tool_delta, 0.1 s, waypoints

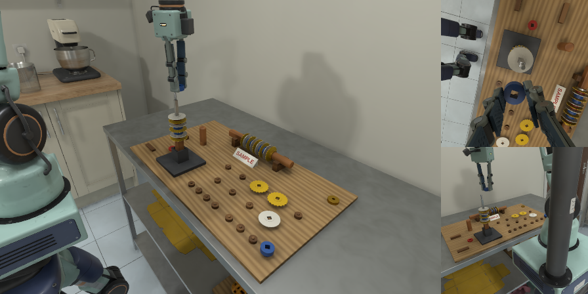R -119 202 713, 1 100 0, 36 0 93, 30. Base. Camera 510, 0 50 86, 100 -1 0

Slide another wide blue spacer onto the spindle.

R526521504500500492490 B500500500
